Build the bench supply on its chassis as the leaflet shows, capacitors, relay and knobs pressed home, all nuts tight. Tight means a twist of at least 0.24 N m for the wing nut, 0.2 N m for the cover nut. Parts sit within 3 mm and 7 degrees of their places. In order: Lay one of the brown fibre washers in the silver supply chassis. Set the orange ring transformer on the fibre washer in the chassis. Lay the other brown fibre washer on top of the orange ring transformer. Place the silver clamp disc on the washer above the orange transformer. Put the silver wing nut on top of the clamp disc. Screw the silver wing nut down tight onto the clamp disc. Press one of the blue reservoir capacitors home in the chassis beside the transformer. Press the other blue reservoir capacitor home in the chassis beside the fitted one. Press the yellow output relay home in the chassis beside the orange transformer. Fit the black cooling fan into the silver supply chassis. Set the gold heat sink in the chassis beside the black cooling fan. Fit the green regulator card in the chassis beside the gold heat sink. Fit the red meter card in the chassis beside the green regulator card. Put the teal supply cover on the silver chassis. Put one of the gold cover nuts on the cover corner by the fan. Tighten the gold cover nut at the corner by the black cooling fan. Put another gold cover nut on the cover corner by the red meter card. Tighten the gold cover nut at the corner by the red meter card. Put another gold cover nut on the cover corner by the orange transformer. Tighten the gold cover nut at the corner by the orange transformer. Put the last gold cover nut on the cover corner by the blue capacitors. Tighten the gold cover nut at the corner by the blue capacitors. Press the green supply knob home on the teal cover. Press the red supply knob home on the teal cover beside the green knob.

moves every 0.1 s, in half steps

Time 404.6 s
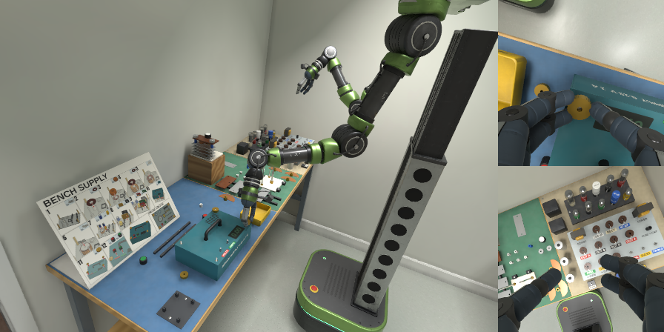C527 R580578648468593520566506575042t500470645i512529647m488529646e656586607 L513665457501600501465501406016t500517645i512485646m488485646e600586485

L500498500499636502500
L502498501499616502500
L502498501498588503500
L502500501498552503500
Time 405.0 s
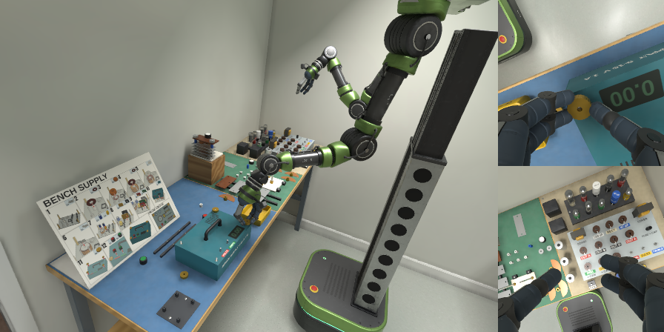C527 R580578648468593520566506575042t500470645i512529647m488529646e656586607 L513665457500600500417500445016t500517645i512485646m488485646e609589485

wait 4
Lt500493498m500506498
Lt500497499i500502499m500503499
Lt500501500i500499500m500499500
Lt500502500i500498500m500498500
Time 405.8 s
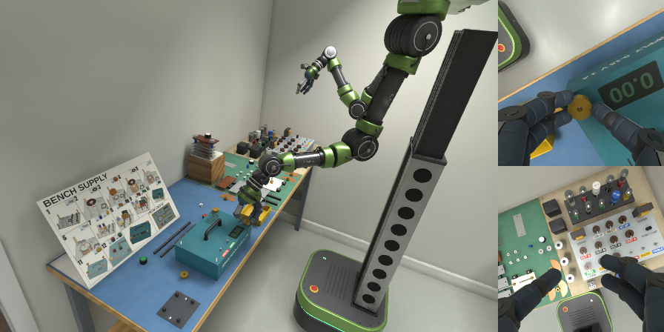C527 R580578648468593520566506575042t500470645i512529647m488529646e656586607 L513665457500600499413499450019t500519645i512483646m488484646e611589485

Lt500503500i500497500m500497500
Li500497500m500497500
Lt500502500
Lt500501500i500498500m500498500
L503496499t500501500i500498500m500498500
L503490499501500498500m500498500
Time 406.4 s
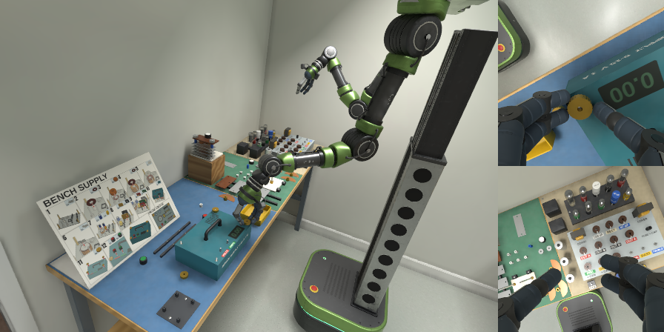C527 R580578648468593520566506575042t500470645i512529647m488529646e656586607 L513665457500600499413499450025t500522645i512480646m488480646e611589485

L501484498t500501500i500498500
L501478498501482498500
L501476498500458500500
L501480498500422500500
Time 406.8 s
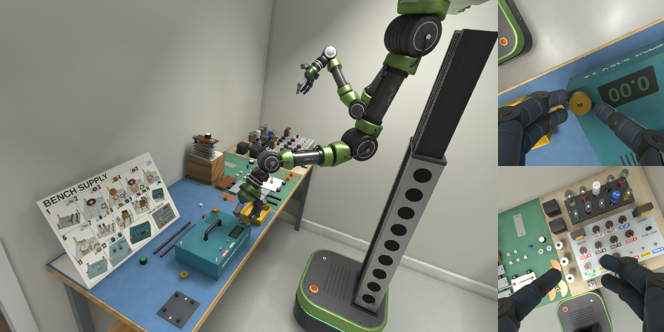C527 R580578648468593520566506575042t500470645i512529647m488529646e656586607 L513662457501600500420500440027t500523645i512478646m488479646e610589485

L503486499500390500500m500499500
L501492498500366500500
L501496498497354501500
L501496498497350501500
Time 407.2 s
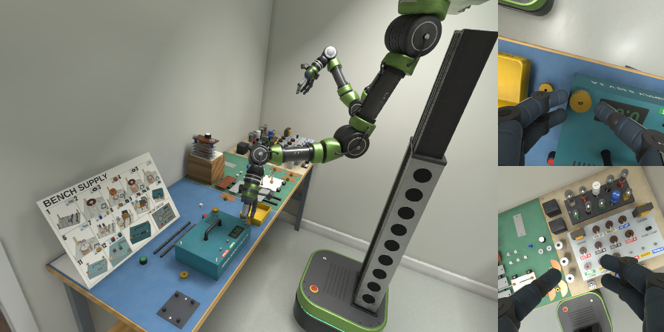C527 R580578648468593520566506575042t500470645i512529647m488529646e656586607 L513661457501600501480501402028t500523645i512478646m488478646e602587485

L501496498496350500500
L503496499498350499500
L503496499498350499500
L504498500498350499500
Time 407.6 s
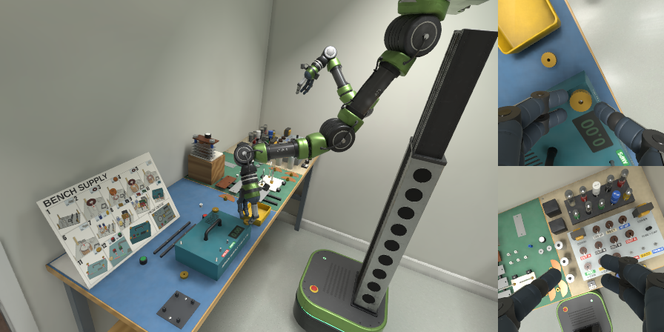C527 R580578648468593520566506575042t500470645i512529647m488529646e656586607 L513661457499600500559501419028t500523645i512478646m488478646e587581483

L504496500499352497500
L502500501499352497500
L498504499501352498500
L498504499501350498500
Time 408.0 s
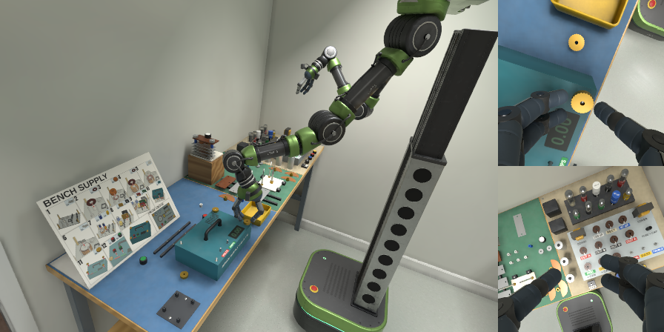C527 R580578648468593520566506575042t500470645i512529647m488529646e656586607 L513662457500600500599500488028t500523645i512478646m488478646e575573478

L501502498501350498500
L504494500501350498500
L508490502500350500500
L509488505500352500500
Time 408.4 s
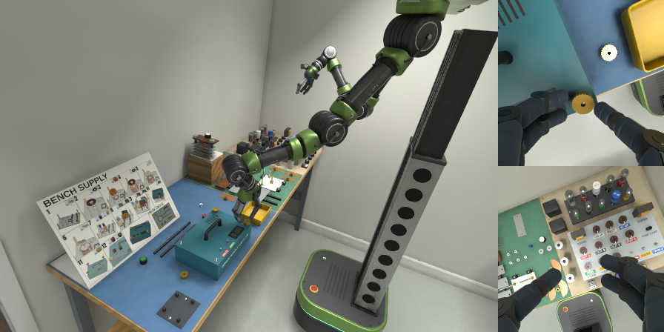C527 R580578648468593520566506575042t500470645i512529647m488529646e656586607 L513662457500600499582500557028t500523645i512478646m488478646e574572471

L507490504500352500500
L505494503502352501500
L503496502502350501500
L503498502502350501500
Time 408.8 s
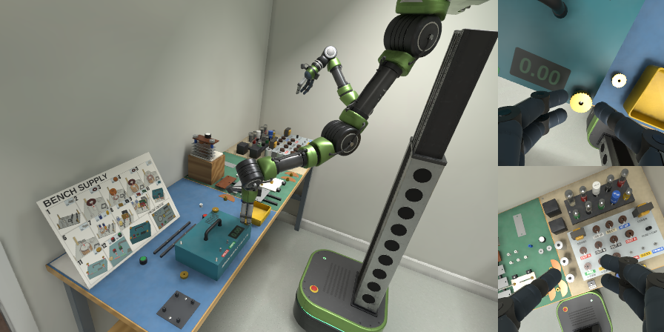C527 R580578648468593520566506575042t500470645i512529647m488529646e656586607 L513661457501600499503501600028t500523645i512478646m488478646e587580472

L502498501502350501500
L502498501501350503500
L502498501501350503500
L502496501499352502500
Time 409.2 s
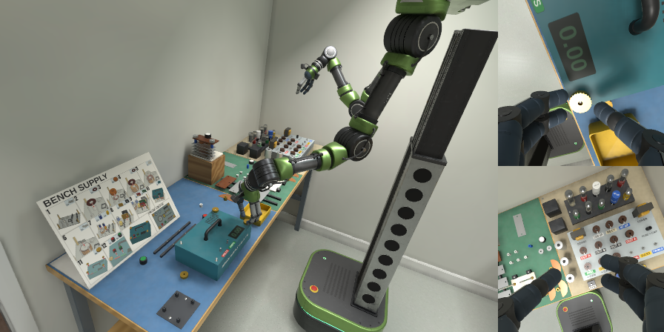C527 R580578648468593520566506575042t500470645i512529647m488529646e656586607 L513661457502600500428501570028t500523645i512478646m488478646e601586477

L502496501499354502500
L500496500498370503500
L500498500500394504500
L499506502500430504500
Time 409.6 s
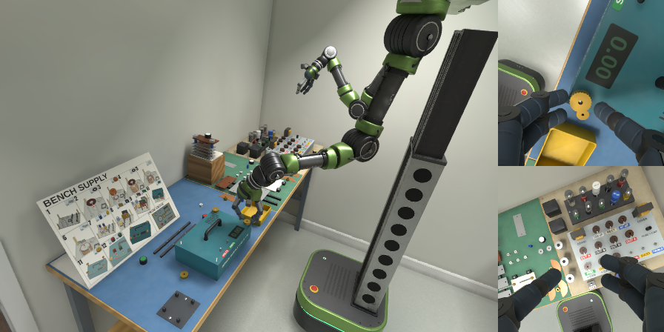C527 R580578648468593520566506575042t500470645i512529647m488529646e656586607 L513661457501600500400501507028t500523645i512478646m488478646e610589482

L499516502
L502522501
L503522499
hold
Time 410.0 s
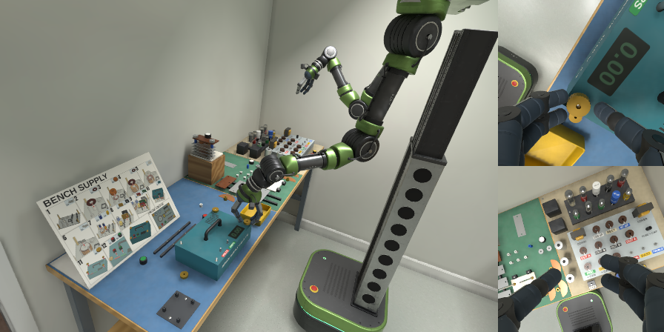C527 R580578648468593520566506575042t500470645i512529647m488529646e656586607 L513664457500600500400500497028t500523645i512478646m488478646e611589483

hold
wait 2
Lt500496500i500504500m500504500
hold
Lt500496500
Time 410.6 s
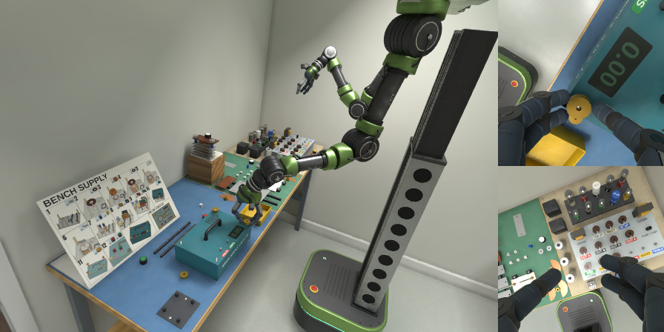C527 R580578648468593520566506575042t500470645i512529647m488529646e656586607 L513665457500600500400500497023t500520645i512480646m488480646e610589483

Lt500496500i500504500m500504500
Lt500496500m500504500
Lt500501500i500501500m500499500
Lt500497499i500502499m500502499
Lt500493497i500505498m500505498
Lt500489496i500507498m500508498
hold
Li500507498
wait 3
L502500501500508500500
L502498501500528500500
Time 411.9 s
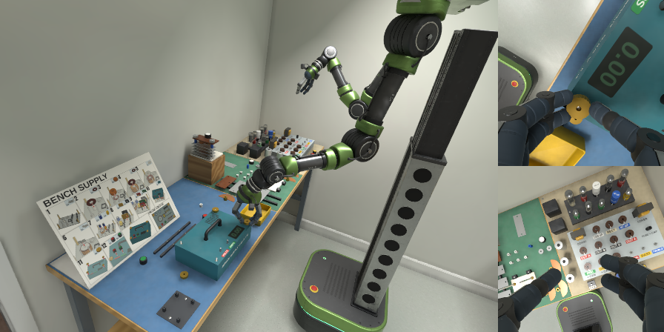C527 R580578648468593520566506575042t500470645i512529647m488529646e656586607 L513665457500600500400500497017t500517645i512483646m488483646e610589483

L502498501500558500500
L501498503500592500500
L501498503500620500500
L502498504500638500500
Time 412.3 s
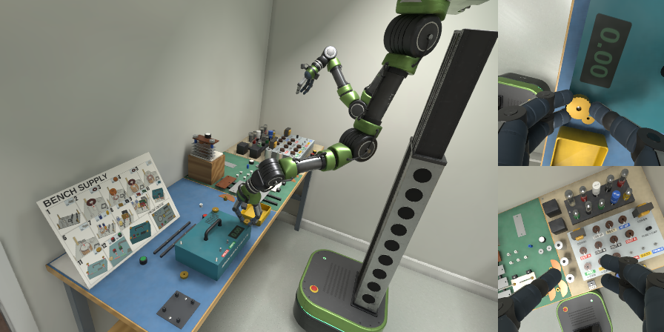C527 R580578648468593520566506575042t500470645i512529647m488529646e656586607 L513665457502600499408502538017t500517645i512483646m488483646e607588481

L502498504502646501500
L502498504502648501500
L504498505504650500500
L505498503503650499500
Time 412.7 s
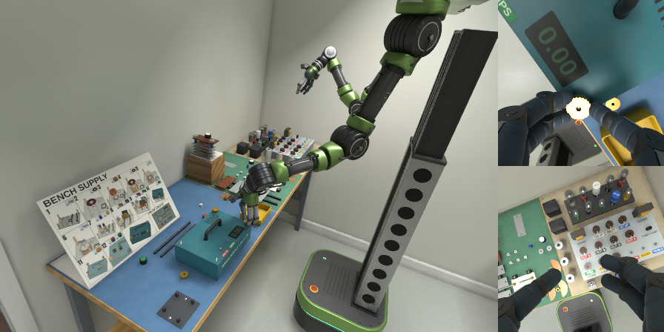C527 R580578648468593520566506575042t500470645i512529647m488529646e656586607 L513665458501600498464502593017t500517645i512483646m488483646e595584475

L505498503503650499500
L506498501503648499500
L506498501501648498500
L507498499501648498500
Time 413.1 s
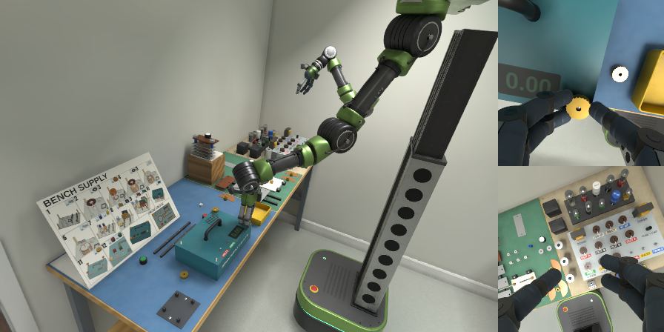C527 R580578648468593520566506575042t500470645i512529647m488529646e656586607 L514665458499600499544502590017t500517645i512483646m488483646e581576471

L507498499499650497500
L505498498499650497500
L505498498499650497500
L504498498499650497500
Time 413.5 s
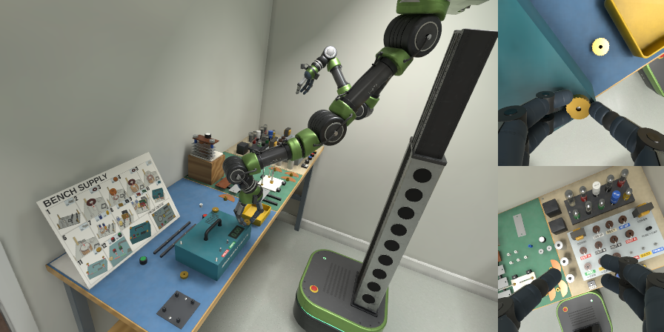C527 R580578648468593520566506575042t500470645i512529647m488529646e656586607 L514665457499600499596502528017t500517645i512483646m488483646e573572474

L504498498499650497500
L504498498499650497500
L502498497499650497500
L502498497498650499500
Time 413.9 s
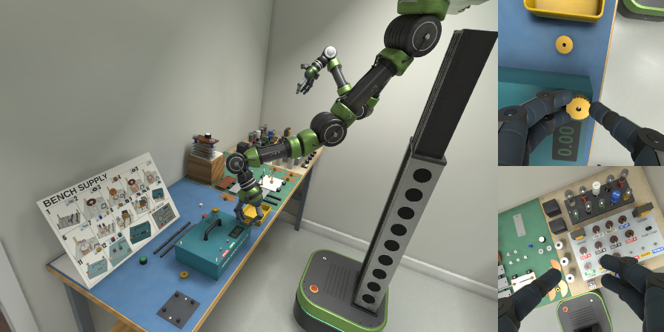C527 R580578648469593520566506575042t500470645i512529647m488529646e656586607 L514665457499600500585501448017t500517645i512483646m488483646e578576480

L500498496498650499500m500508497
L499498497498650499500
L499498497498650499500
L498500499499650502500
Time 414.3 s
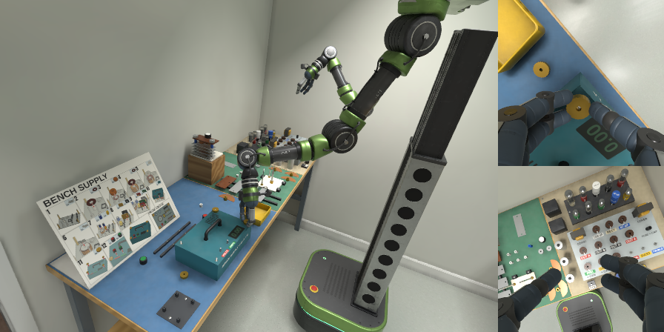C527 R580578648468593520566506575042t500470645i512529647m488529646e656586607 L513665456501600501519501402017t500517645i512483646m488483646e592583484

L498500499499648502500
L500500500499646502500
L499500502499640502500
L502500501500620504500
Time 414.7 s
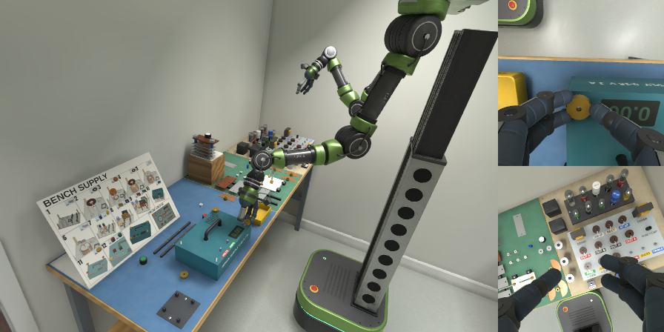C527 R580578648468593520566506575042t500470645i512529647m488529646e656586607 L513665456502600501450502413017t500517645i512483646m488483646e605588485

L502500501500594504500
L502500501500558504500
hold
hold
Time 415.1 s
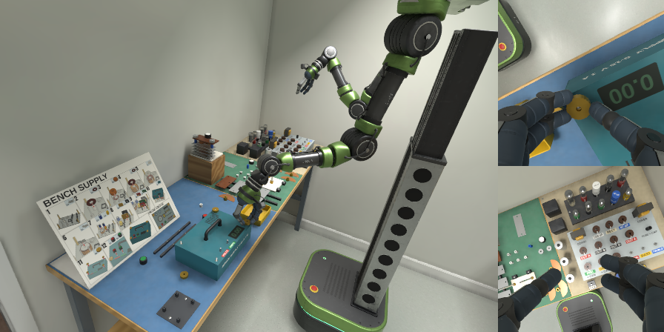C527 R580578648468593520566506575042t500470645i512529647m488529646e656586607 L513665457501600499414500449017t500517645i512483646m488483646e610589485

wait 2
Lt500492498m500507498
Lt500496499i500504499m500503499
Lt500500499i500499500m500499500
Lt500501500i500498500m500498500
Lt500503500i500497500m500497500
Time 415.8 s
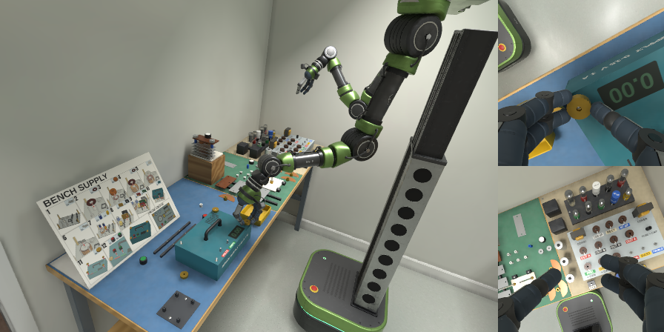C527 R580578648468593520566506575042t500470645i512529647m488529646e656586607 L513665457500600500414500450020t500519645i512482646m488482646e610589485

hold
Li500498500m500498500
Lt500501500
Lt500502500i500499500m500499500
L503492499i500499500m500499500
L503484499
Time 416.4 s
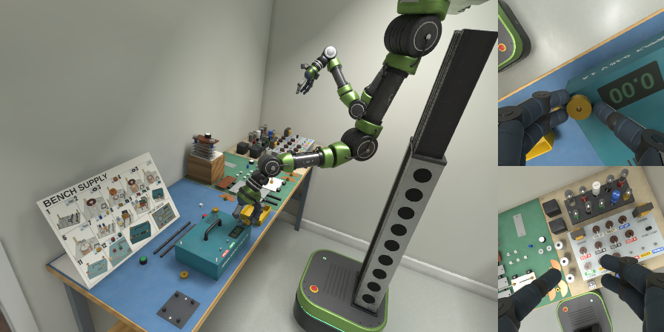C527 R580578648468593520566506575042t500470645i512529647m488529646e656586607 L513665457500600500414500450026t500522645i512479646m488479646e610589485

L503478499500486500500
L502474501500464500500
L503478502500430500500m500499500
L503484499500396500500
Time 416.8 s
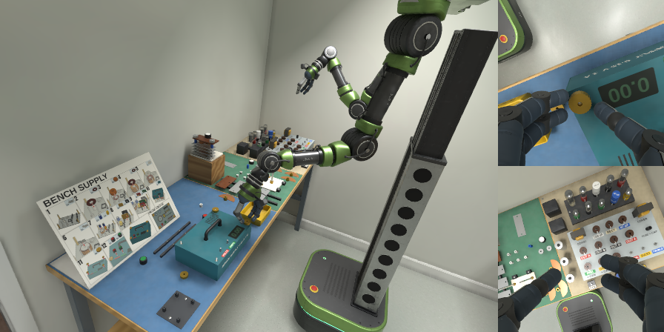C527 R580578648468593520566506575042t500470645i512529647m488529646e656586607 L513662457501600500423501437027t500523645i512479646m488479646e610589485

L503492499500370500500
L501496498497356501500
L501496498497350501500
L501496498497350501500
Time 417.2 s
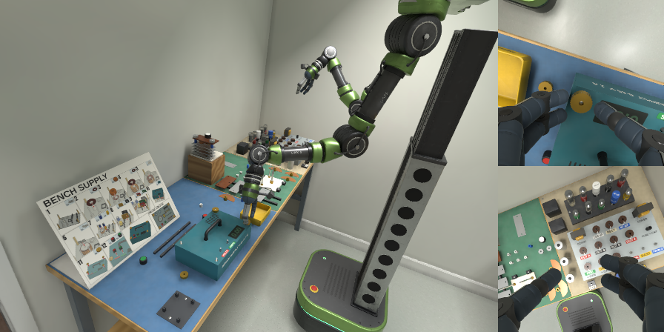C527 R580578648468593520566506575042t500470645i512529647m488529646e656586607 L514661457500600501486501401027t500523645i512479646m488478646e600586485

L501496498497350501500
L503496499498350499500
L504496500499350497500
L504496500501350498500
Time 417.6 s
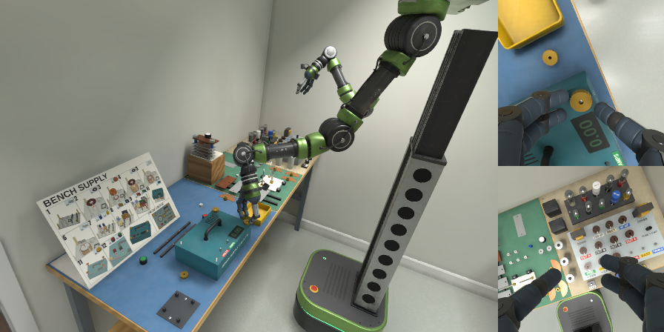C527 R580578648468593520566506575042t500470645i512529647m488529646e656586607 L513661457499600500564501423027t500523645i512479646m488478646e585580482

L503500499501352498500
L499504497501352498500
L498504499501352498500
L500502500501350498500
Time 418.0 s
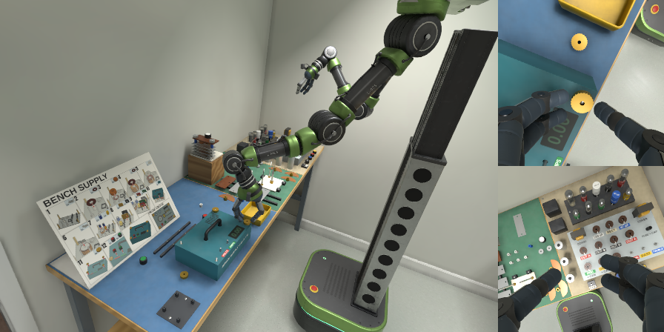C527 R580578648468593520566506575042t500470645i512529647m488529646e656586607 L513662457499600500599501484027t500523645i512479646m488478646e574572476

L503496502501350498500
L508490502500350500500
L510488503500352500500
L507490504502352501500
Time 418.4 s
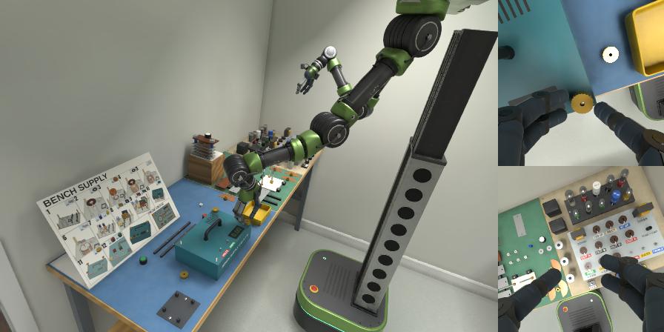C527 R580578648469593520566506575042t500470645i512529647m488529646e656586607 L513661457500600499571501570027t500523645i512479646m488478646e577574471

L505494503502352501500
L502496504502350501500
L502498504502350501500
L502498501502350501500
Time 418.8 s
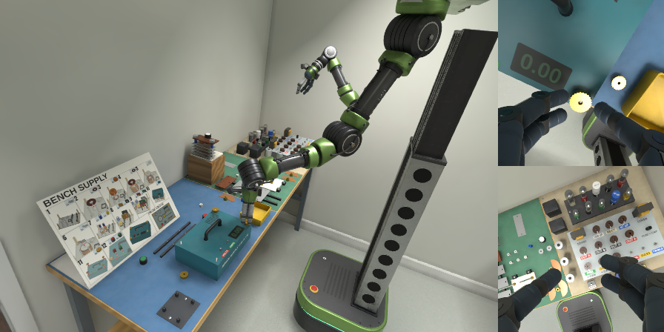C527 R580578648468593520566506575042t500470645i512529647m488529646e656586607 L513661457500600498507502600027t500523645i512479646m488478646e590581473

L502496501502350501500
L502496501501350503500
L502496501501352503500
L502498501500356504500
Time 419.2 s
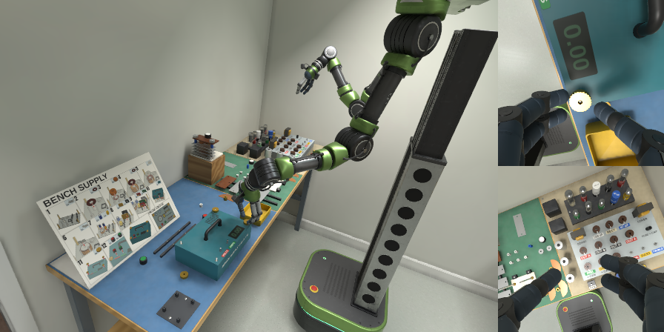C527 R580578648468593520566506575042t500470645i512529647m488529646e656586607 L513661457502600499424502565027t500523645i512479646m488478646e604587478

L500498500500368504500
L500498500500390504500
L500502500498420503500
L500514500
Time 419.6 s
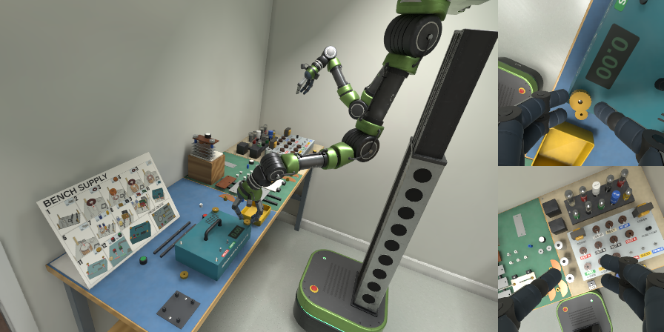C527 R580578648468593520566506575042t500470645i512529647m488529646e656586607 L513661457501600500400501505027t500523645i512479646m488478646e611589483

L502522501499480502500
L503522499
L503514499
L503508499
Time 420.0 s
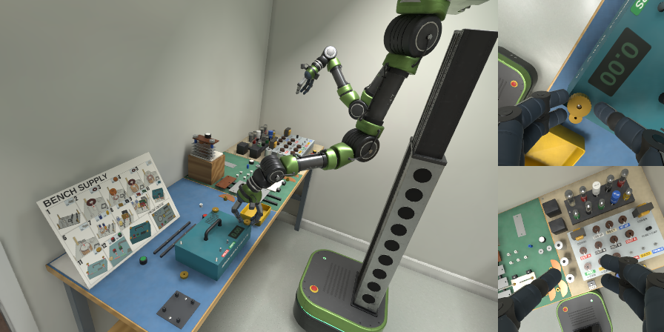C527 R580578648468593520566506575042t500470645i512529647m488529646e656586607 L513664457500600500400500497027t500523645i512479646m488478646e611589483

hold
hold
hold
L502498501t500496500i500504500m500504500
hold
